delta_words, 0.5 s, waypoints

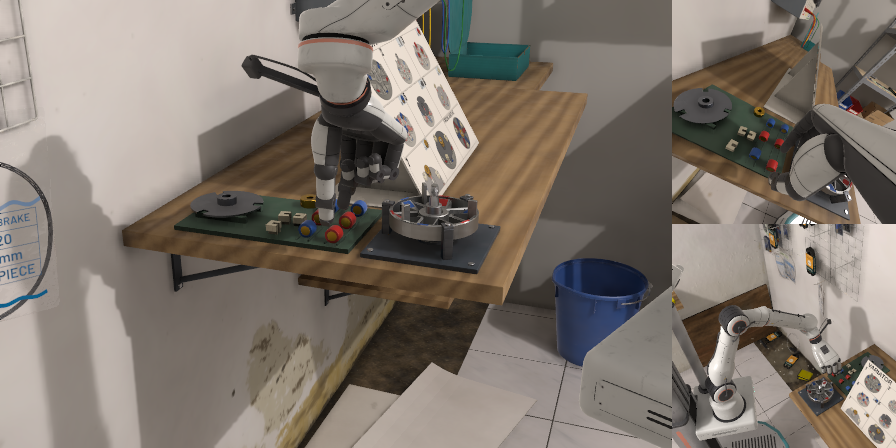R -5 403 1091, -14 99 5, 39 0 92, 24, tips 21 34 177, 22 98 178, 9 62 106, -14 58 94, -30 56 84. Base. Camera 473, 0 37 93, 100 1 0

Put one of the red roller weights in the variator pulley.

R left 2 down 18 away 4 tipaway 0 close 9t501507500i500494500m500500499r500500501l501500500 B500500500
